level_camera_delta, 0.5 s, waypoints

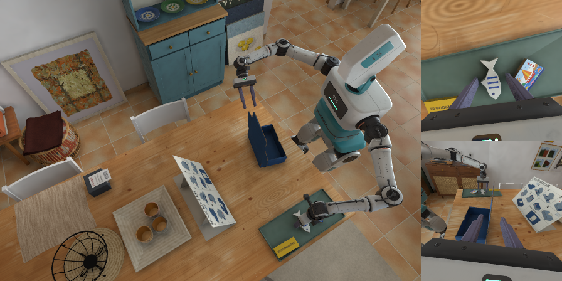R 212 1153 908, 21 46 -86, -97 3 -23, 50. L 484 1408 302, 0 100 0, 90 0 44, 80. Base. Camera 1429, -1 86 50, 100 1 0

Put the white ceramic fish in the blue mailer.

R500500500 L500500500500500500493 B500500500
